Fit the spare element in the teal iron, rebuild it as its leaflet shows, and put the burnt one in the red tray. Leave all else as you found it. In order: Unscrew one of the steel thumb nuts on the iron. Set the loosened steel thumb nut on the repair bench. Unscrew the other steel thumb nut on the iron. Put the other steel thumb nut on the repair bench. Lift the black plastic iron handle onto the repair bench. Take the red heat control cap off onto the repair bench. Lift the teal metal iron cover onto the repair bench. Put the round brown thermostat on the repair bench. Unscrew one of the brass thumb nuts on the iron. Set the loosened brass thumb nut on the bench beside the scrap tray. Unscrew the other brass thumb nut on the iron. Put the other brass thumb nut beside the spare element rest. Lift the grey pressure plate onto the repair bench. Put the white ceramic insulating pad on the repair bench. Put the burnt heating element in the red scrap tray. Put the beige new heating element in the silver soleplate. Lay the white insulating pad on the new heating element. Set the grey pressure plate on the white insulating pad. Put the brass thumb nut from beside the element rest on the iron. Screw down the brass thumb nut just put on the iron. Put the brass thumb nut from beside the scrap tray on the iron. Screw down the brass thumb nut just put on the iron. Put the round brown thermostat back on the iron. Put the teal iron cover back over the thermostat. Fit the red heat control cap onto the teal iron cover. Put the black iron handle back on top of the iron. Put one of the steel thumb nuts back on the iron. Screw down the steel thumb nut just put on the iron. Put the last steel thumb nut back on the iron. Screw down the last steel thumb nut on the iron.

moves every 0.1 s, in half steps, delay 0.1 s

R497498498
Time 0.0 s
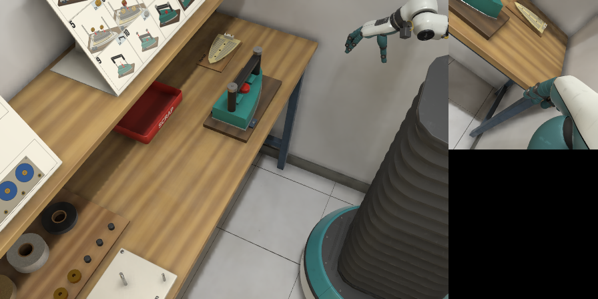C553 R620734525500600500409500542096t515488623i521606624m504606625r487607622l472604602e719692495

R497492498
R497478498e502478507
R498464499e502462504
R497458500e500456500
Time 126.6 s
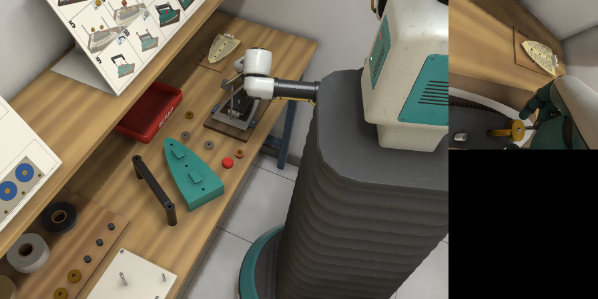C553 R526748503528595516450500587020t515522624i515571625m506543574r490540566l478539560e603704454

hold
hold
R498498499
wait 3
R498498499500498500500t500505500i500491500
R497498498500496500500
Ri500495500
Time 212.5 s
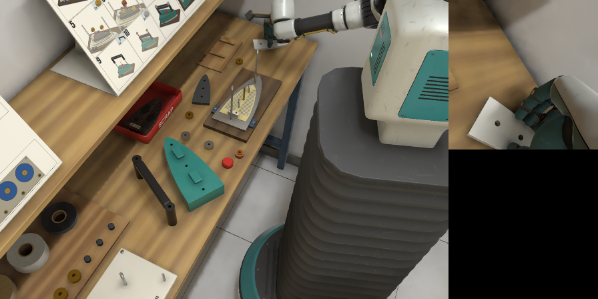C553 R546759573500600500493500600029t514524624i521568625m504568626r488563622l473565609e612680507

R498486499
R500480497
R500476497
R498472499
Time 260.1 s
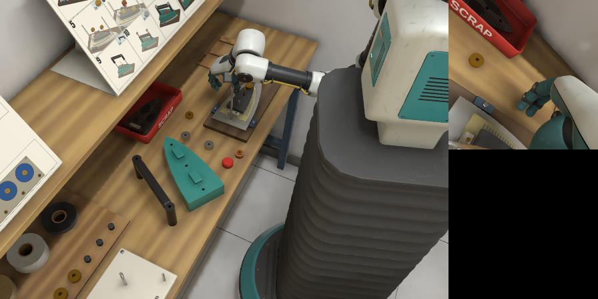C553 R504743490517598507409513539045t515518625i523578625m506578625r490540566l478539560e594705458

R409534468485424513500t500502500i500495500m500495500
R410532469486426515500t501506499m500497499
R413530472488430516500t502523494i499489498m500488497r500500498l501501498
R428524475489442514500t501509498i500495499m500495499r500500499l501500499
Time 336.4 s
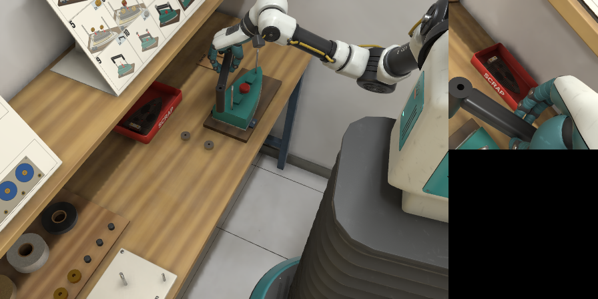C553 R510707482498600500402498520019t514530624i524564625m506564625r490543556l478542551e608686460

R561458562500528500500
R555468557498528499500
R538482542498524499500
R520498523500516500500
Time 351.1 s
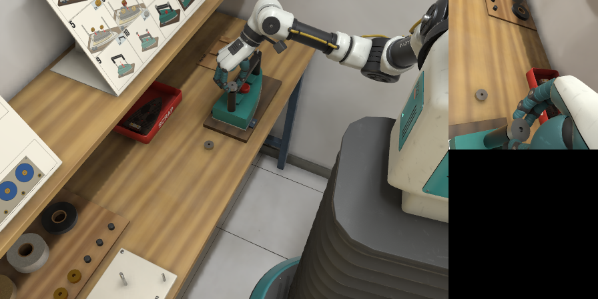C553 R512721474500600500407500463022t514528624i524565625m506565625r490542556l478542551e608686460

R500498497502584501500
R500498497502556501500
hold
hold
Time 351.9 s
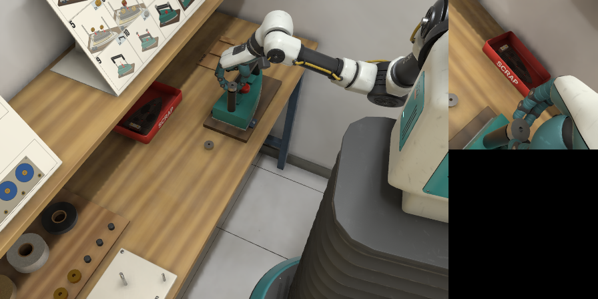C553 R512721474499600500401499517022t515528624i523565626m506565625r490543556l478542551e610694448

R497504500500500497500t499498500i500502500m500503500
R496502499t499496500i500505500m500505500
R491498498499500494500t500490500i499512500m500511500r500499502l500499501
R490498500498500489500t501482500i500516500m500515500r500500504l501497503
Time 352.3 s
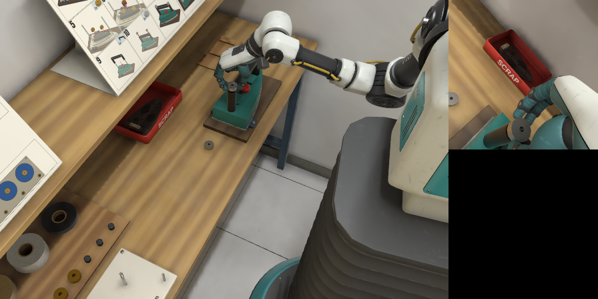C553 R512722474501600500401501517029t513524624i524568625m506568625r490543556l478542551e607695447

R487500500498500483500t501487500i500512500r500499504l500499504
R488504499497500478500t501493500r500497504l500499503
R490504500497500475500t501500500r500498504l500501504
R491506498497500475500r500499505l501499504
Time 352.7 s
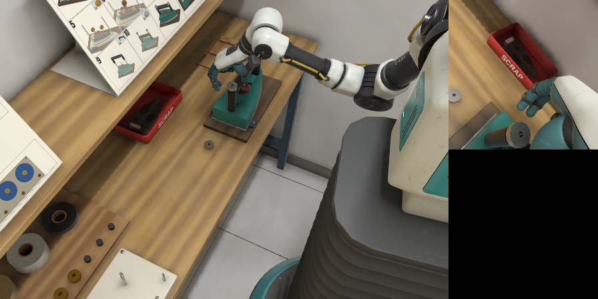C553 R510723474513599498402514517057t515510624i524582625m506582625r490541561l478540555e596695444

R493506500497500478500l501499504
R493506500497500480500r500500502
R487502490498500489500r500500501
R474498478
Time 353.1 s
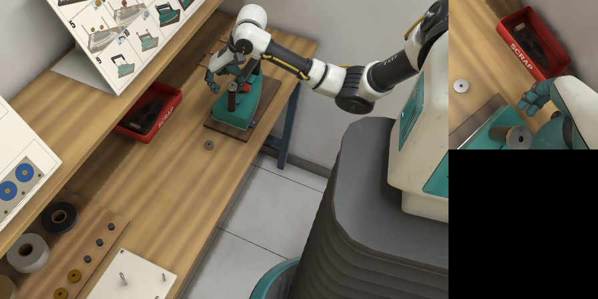C553 R509725475528596495405528516056t515511624i524582625m506582625r490540565l479539559e586694442

R462496474
R454496488
R458496508t499505500
R467496530t498506500
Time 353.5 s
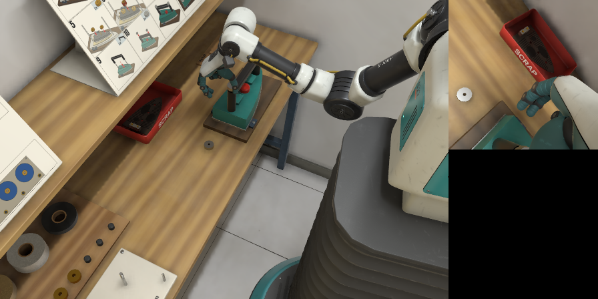C553 R502725471529596495406529516060t518507624i524582625m506582625r490540566l479539559e578693437

R486496542t496507500
R510496546t492505500
R533496535t491501500
R547496514t493497500
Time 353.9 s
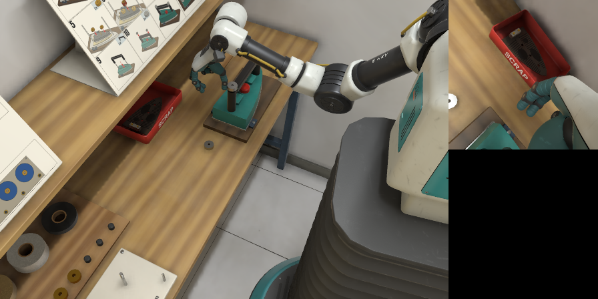C553 R500725479529596495406529516050t517518624i524582625m506582625r490540566l479539559e578691443

R547496488500500500500t496493500
R531496466t500495500
R511496456t502495500
R488498453t504497500
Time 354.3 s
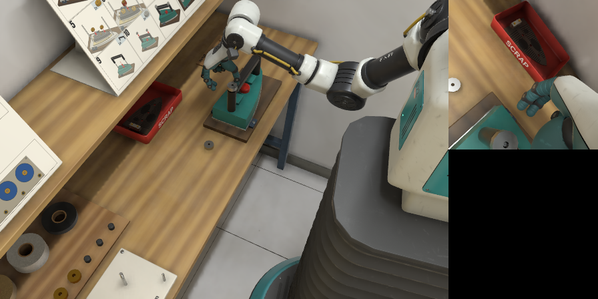C553 R508725477528596495406529517056t510511624i524582625m506582625r490540566l479539559e585694442

R469498469t505500500
R455498486t506503500
R457496510t503505500
R467496530t501507500
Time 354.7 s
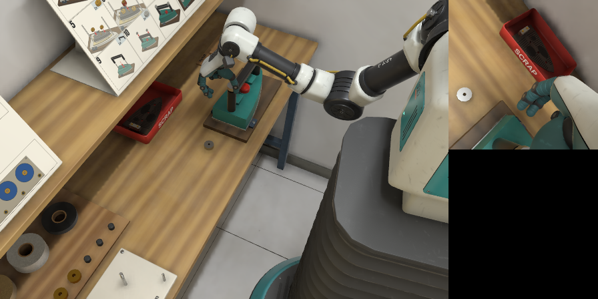C553 R503725471529596495406529516062t516505624i524582625m506582625r490540566l479539559e580694437

R487496543t498508500
R512496544t494506500
R532496534t490502500
R546496515t491497500
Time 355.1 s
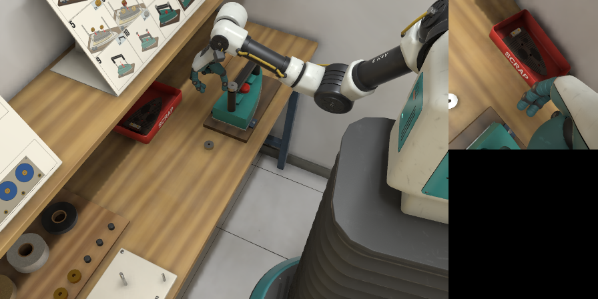C553 R500725478529596495406529517049t520518624i524582625m506582625r490540566l479539559e578691443

R547498491t493492501
R537498468t497490501
R512498454t501491501
R488496453t503495500
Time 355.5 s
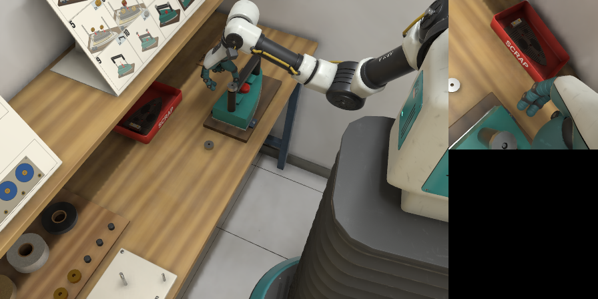C553 R508725477528596495406529517056t509512624i524582625m506582625r490540566l479539559e585694442

R470496467t504498500
R457496484t506502500
R456496509t505505500
R466496532t503508500
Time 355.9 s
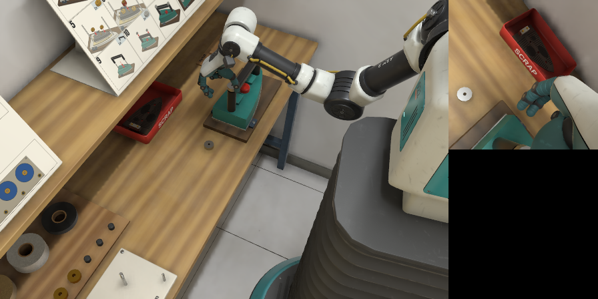C553 R502725471529596495406529516064t516503624i524582625m506582625r490540566l479539559e578693437

R487496543t499509500
R510496546t494508500
R532496537t489505500
R548498516t489499500
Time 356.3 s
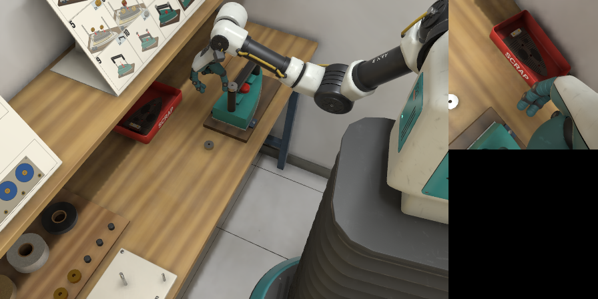C553 R500724478529596495406529517050t521518624i524582625m506582625r490540566l479539559e578691443

R550498490t491493501
R541498466t496490501
R523496463t500490501
R509498474t504493500
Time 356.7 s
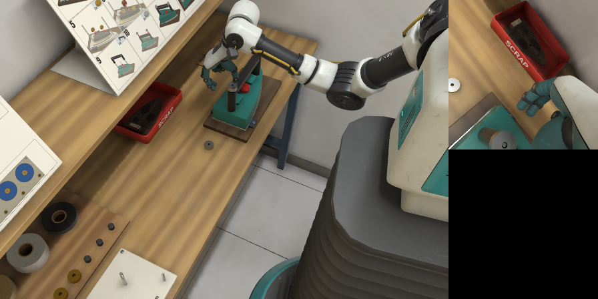C553 R508725477528596495406529517054t509514624i524582625m506582625r490540566l479539559e586694442

Rt504495500
Rt504500500
Rt503502500
R500496500
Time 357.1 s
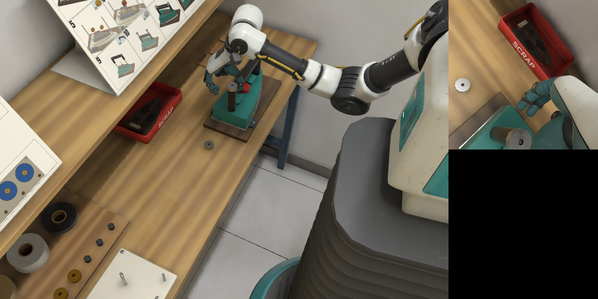C553 R509725475529596495406529516058t514509624i524582625m506582625r490540566l479539559e586694442

hold
hold
R499496494
hold
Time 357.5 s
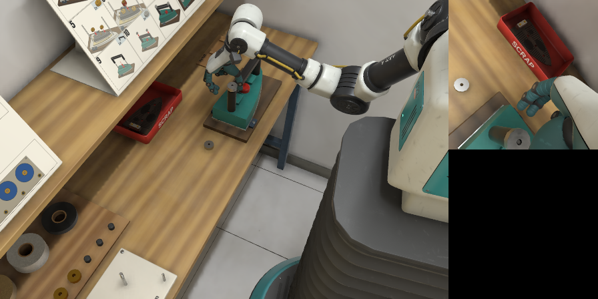C553 R509725475529596495406529516057t515511624i524582625m506582625r490540566l479539559e586694442

hold
R501496498
hold
R498496496t500501500
R487496485
R472496474
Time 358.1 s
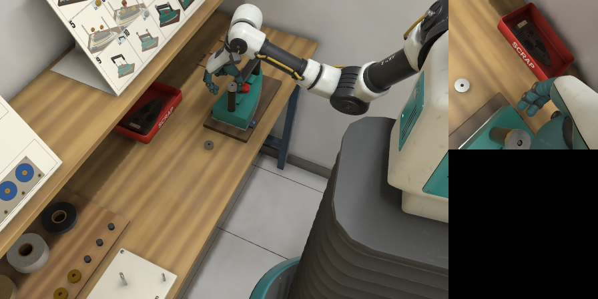C553 R508725474529596495406529516057t515510624i524582625m506582625r490540566l479539559e585694441

R460496477
R455496493
R461496518t500507500
R475496536t498508500
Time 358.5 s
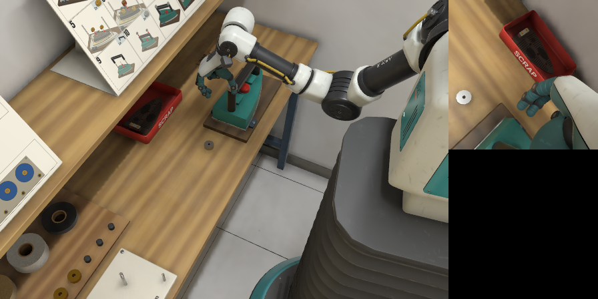C553 R501725472529596495406529517060t518507624i524582625m506582625r490540566l479539559e577693437

R499496544t496507500
R523498543t493504500
R540498523t493499500
R548496499t496496500
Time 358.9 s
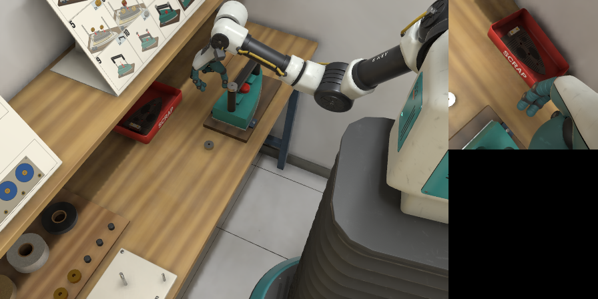C553 R501725480529596495406529517049t516519624i524582625m506582625r490540566l479539559e579691443

R539496475t498494500
R524496458t502493500
R499496452t504494500
R477498457t506497500
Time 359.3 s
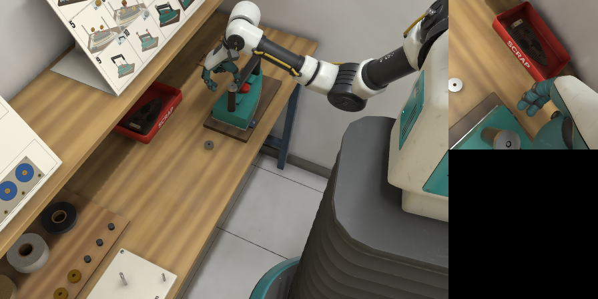C553 R508724476529596495406529516057t509511624i524582625m506582625r490540566l479539559e585694441

R459496474t507500500
R454496495t506504501
R460496520t504507501
R477496537t501507500
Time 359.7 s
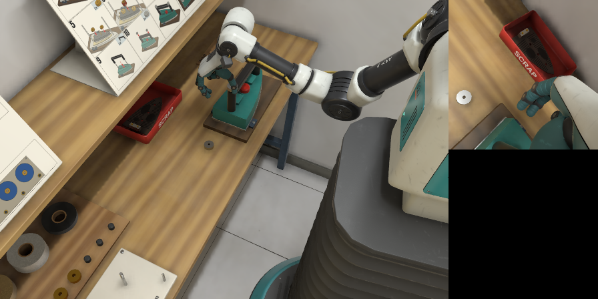C553 R502724471529596495406529516062t517506624i524582625m506582625r490540566l479539559e579694437

R503496542t498506500
R523496540t493504500
R540500523t490500500
R549498502t491495500
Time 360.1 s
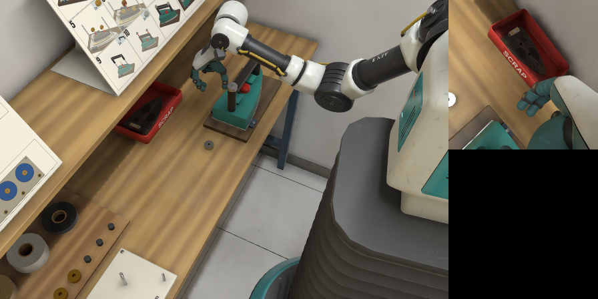C553 R500724479529596495406529517047t520520624i524582625m506582625r490540566l479539559e579691443

R547500475t493490500
R534498458t499488500
R519498465t502489501
Rt505493501
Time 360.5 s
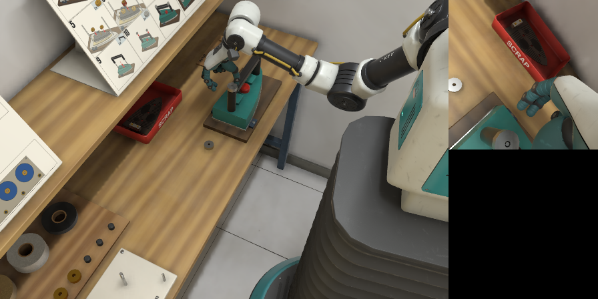C553 R508724476528596495406529516056t510512624i524582625m506582625r490540566l479539559e586694442

R499498494t504499501
Rt503503500
hold
hold
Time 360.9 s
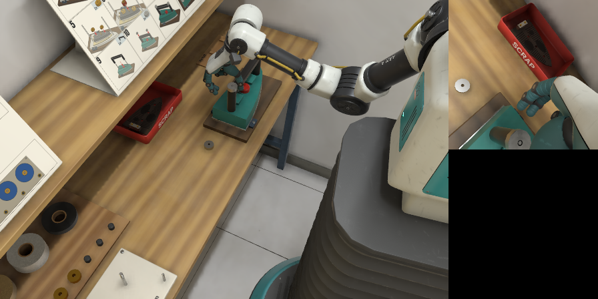C553 R508725475529596495406529516058t514510625i524582625m506582625r490540566l479539559e586694442

R488496483
R472496471t500502500
R458496476
R454496495
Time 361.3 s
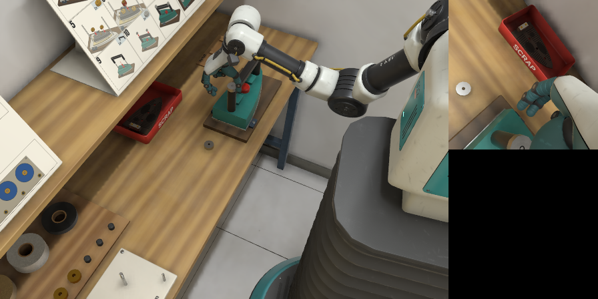C553 R505725472529596495406529517060t515507624i524582625m506582625r490540566l479539559e581694437

R461496521t500506500
R477496537t498507500
R502496544t496506500
R524496541t493503500
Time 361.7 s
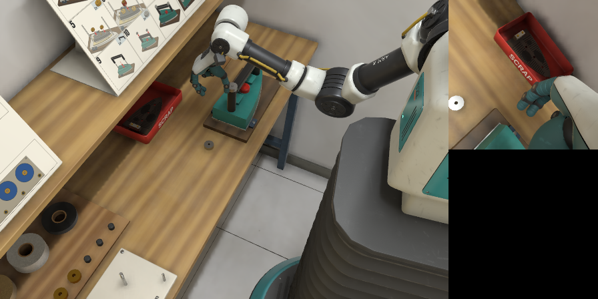C553 R499724474529596495406529517055t521512625i524582625m506582625r490540566l479539559e576692439

R545498530t493499500
R556498510t496495500
R547496478t499494500
R527494455500500503500t501496500
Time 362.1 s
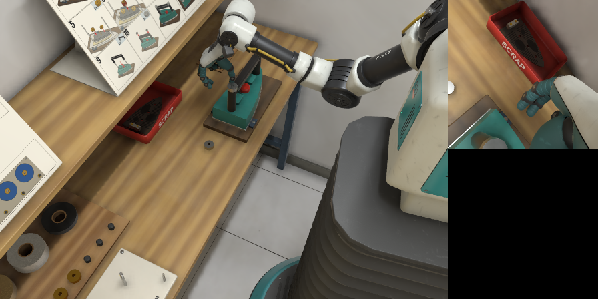C553 R507725480529596495406529517053t513515624i524582625m506582625r490540566l479539559e585692445

R513490460502500517500t502497500
R510486480506500532500
R508482496507500540500
R508482499507500538500
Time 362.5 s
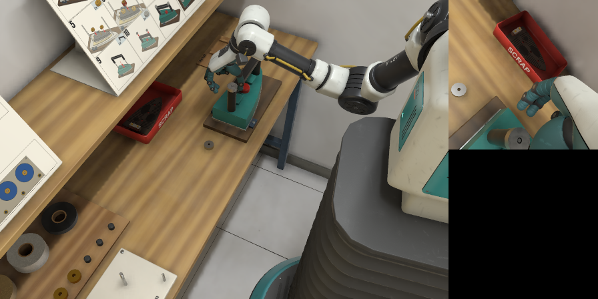C553 R509723474514599498403514517056t514511624i524582625m506582625r490540566l479539559e599696445

R505488496503500525500
hold
R498496496
hold
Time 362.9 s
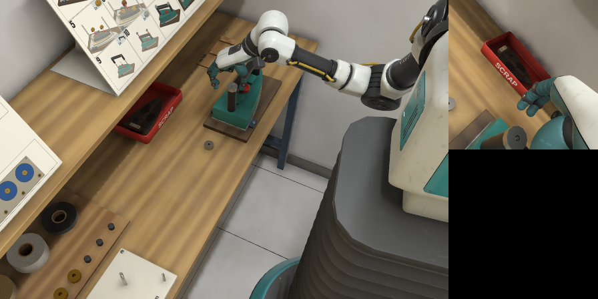C553 R509721474499600500402499517056t515511624i524582625m506582625r490540566l479539559e606695446

hold
hold
hold
R501500498
